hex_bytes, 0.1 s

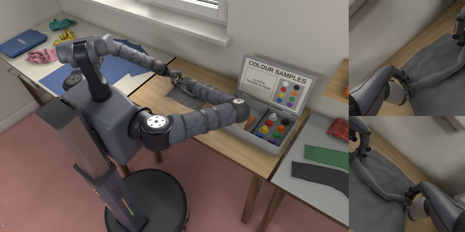R 53 993 990, 0 100 3, 59 -2 81, 1, tips 17 44 120, 23 61 123, 6 61 123, -9 40 60, -21 39 54. L -95 992 1133, 2 100 -1, -69 1 -72, 10, tips 15 -36 124, 24 -62 125, 6 -60 125, -10 -41 65, -22 -40 58. Base. Camera 1006, -8 75 66, 99 11 0

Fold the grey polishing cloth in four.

800800800800800800F6B7F67EB80C80380480D8008008008017FD7ED7FC8097F1800800800800800800DDB800800800800800800800800800800800800800800800800800800
